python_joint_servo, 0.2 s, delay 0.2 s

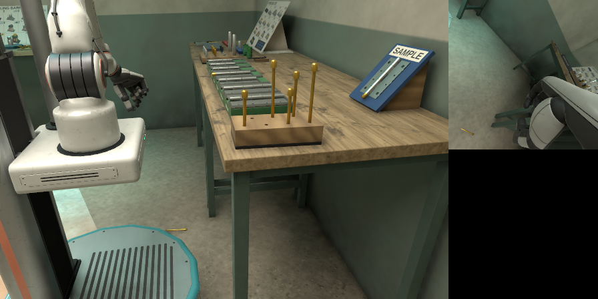R joints -94 23 125 -103 29 93, 118 546 684, 31 -6 -95, 24 97 2, 13, tips 24 43 154, 24 93 157, 9 62 105, -14 57 93, -30 55 85. Torso joints 364. Base. Camera 292 -826 1118, 13 89 -43, 99 -16 -2
arm.servo_j([-1.645, 0.403, 2.182, -1.792, 0.515, 1.616])
arm.gripper.move(0.013)
arm.move_thumb(0.024, 0.043, 0.154)
arm.move_index(0.024, 0.093, 0.157)
arm.move_middle(0.009, 0.062, 0.105)
arm.move_ring(-0.014, 0.057, 0.093)
arm.move_little(-0.030, 0.055, 0.085)
torso.move(0.364)
base.move(0.000, 0.000, 0.000)

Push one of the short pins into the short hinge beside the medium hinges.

arm.servo_j([-1.617, 0.385, 2.198, -1.822, 0.427, 1.599])
arm.move_thumb(0.024, 0.044, 0.154)
arm.move_ring(-0.014, 0.057, 0.094)
